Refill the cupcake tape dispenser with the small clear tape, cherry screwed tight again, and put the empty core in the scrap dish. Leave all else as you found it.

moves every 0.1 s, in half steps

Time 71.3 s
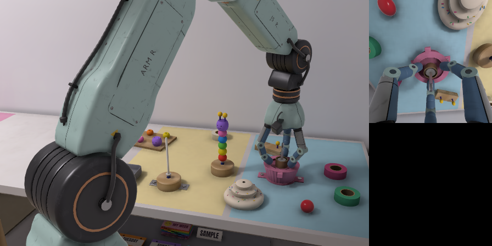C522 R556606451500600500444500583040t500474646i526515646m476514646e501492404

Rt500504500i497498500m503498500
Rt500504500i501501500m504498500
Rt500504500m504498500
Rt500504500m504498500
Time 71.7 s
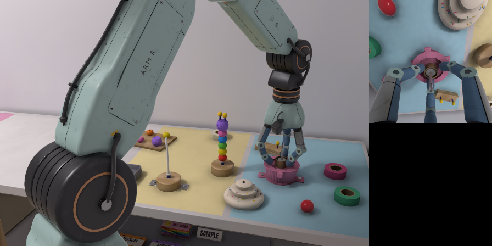C522 R556606451500600500444500583034t500478646i526515646m480512646e501492404

Rt500504500m504498500
Rt500499500m504498500
Rt500502499i498499500m502499499
Rt500505497i494496498m505496497
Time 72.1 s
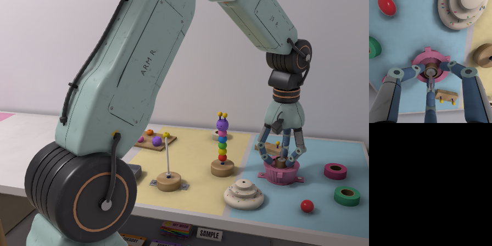C522 R556606451500600500444500583032t500479647i525515646m482511647e501492404

Rt500505498i495497499m503497498
Rt500504499i498499500
hold
hold
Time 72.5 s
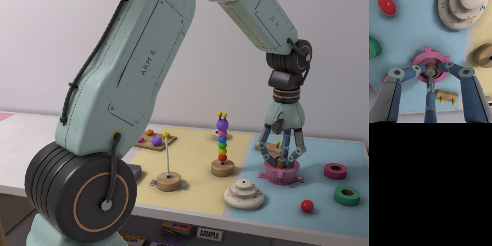C522 R556606451500600500444500583029t500480646i522513646m482511646e501492404

R498482500
R498462500
R498442499
R500428498t500503499i499499499m503498499
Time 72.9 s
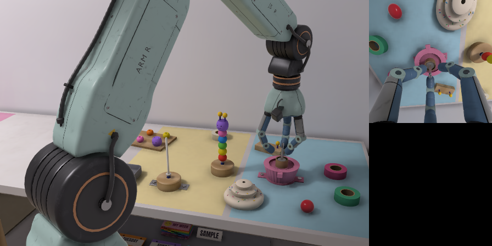C522 R556596450500600500444500583025t500483645i522513646m485508645e499490402

R500422500502498500500t500503499i497498499m503499499
R496424501t500502501i498499501m501500502
R496452499501500498500m501500502
R498484499t500502502i498499502m501499502
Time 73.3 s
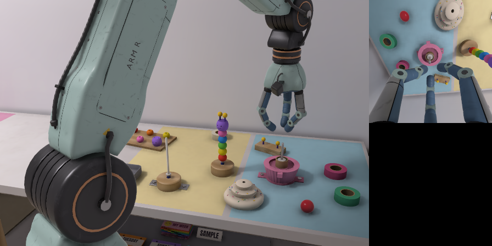C522 R555583450502600502443500582021t500485646i521512646m486508647e493485398

Rt500504500i497498500m504498500
Rt500505500i496497500m505497500
R500500500t500505500i495497500m505497500
Rt500504500m505497500
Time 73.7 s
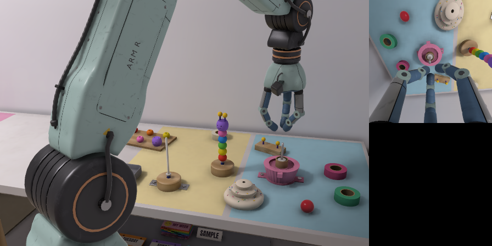C522 R555584451502600501443500582010t500491647i516509647m491505647e493485397

Rt500505500i495498500m505497500
Rt500505500i495497500m505497500
Rt500499500m500500499
R500510500t500483500i508504500m486508499
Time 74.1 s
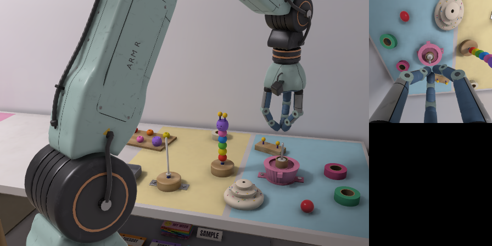C522 R555584451502600501443500582004t500492647i512507647m493505647e493485397

R502524500t500481500i514508500m481510499
R502536501499500502500t500481500
R504542501t500490499
R502542501498500500500
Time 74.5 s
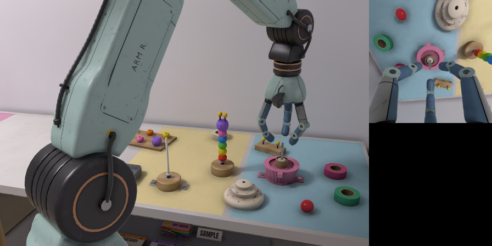C522 R556592451500600500443500582042t500471647i525514647m475514647e496487400

R502538500
R500536500
R500536500
R500534500
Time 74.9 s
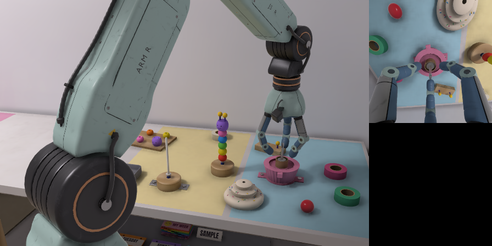C522 R556600451500600500443500582043t500470646i526515647m474515647e499490402

R500534500
R500530500
R500524500
R500516500
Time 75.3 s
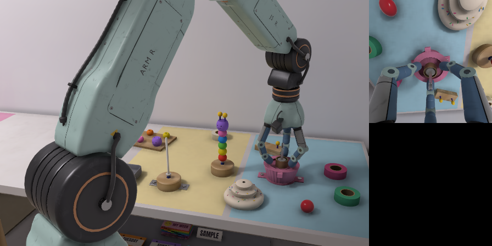C522 R556606450500600500443500582043t500470646i526515647m474515647e501492404

hold
hold
Rt500502501i498499500m503498500
Rt500504501i495497500m505497500
Rt500505500m505497500
